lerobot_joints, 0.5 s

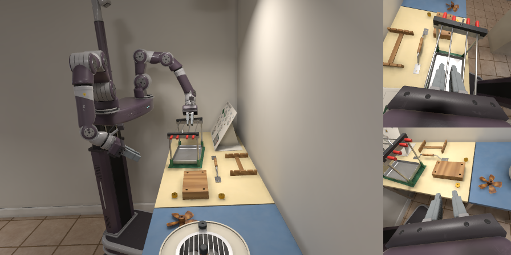R joints 64 24 57 88 -112 -54 -166, 330 -360 219, 58 49 -64, 65 -76 0, 26. L joints 21 3 83 70 64 51 31, 394 147 225, 19 -68 -71, -96 -27 0, 15. Torso joints 861. Base. Camera 896 -1135 631, -34 89 -30, 94 34 -5
{"right_j1.pos": 63.7, "right_j2.pos": 23.6, "right_j3.pos": 57.2, "right_j4.pos": 87.9, "right_j5.pos": -112.5, "right_j6.pos": -53.5, "right_j7.pos": -166.4, "right_grip.pos": 28, "left_j1.pos": 20.6, "left_j2.pos": 3.4, "left_j3.pos": 83.2, "left_j4.pos": 69.6, "left_j5.pos": 64.1, "left_j6.pos": 51.2, "left_j7.pos": 31.1, "left_grip.pos": 16, "t1.pos": 861.4, "forward.pos": 0.0, "left.pos": 0.0, "turn_left.pos": 0.0}

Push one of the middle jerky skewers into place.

{"right_j1.pos": 63.7, "right_j2.pos": 23.8, "right_j3.pos": 57.2, "right_j4.pos": 87.7, "right_j5.pos": -112.4, "right_j6.pos": -53.5, "right_j7.pos": -166.5, "right_grip.pos": 28, "left_j1.pos": 18.3, "left_j2.pos": 7.2, "left_j3.pos": 82.3, "left_j4.pos": 69.4, "left_j5.pos": 68.4, "left_j6.pos": 49.1, "left_j7.pos": 27.8, "left_grip.pos": 16, "t1.pos": 862.7, "forward.pos": -0.1, "left.pos": 0.2, "turn_left.pos": 0.0}
